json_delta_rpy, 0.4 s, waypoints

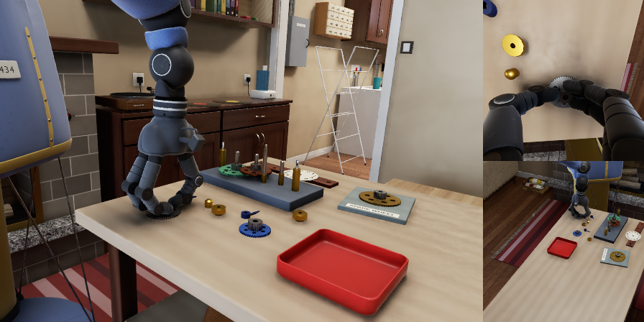R 606 -213 7, -3 -5 -100, -56 -83 6, 9, tips 0 -17 158, 15 8 160, -15 20 161. Camera 845 -823 278, -15 95 -26, 98 17 4

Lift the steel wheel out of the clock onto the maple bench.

{"arm": {"position": {"x": -0.4, "y": -0.3, "z": -1.1}, "rotation": {"roll": -0.1, "pitch": 0.0, "yaw": 0.0}, "grip": 0.22, "thumb": {"thumb_x": 0.0, "thumb_y": -13.0, "thumb_z": 1.9}, "index": {"index_x": 0.0, "index_y": 18.7, "index_z": 0.0}, "middle": {"middle_x": 0.0, "middle_y": 8.7, "middle_z": 0.0}}}
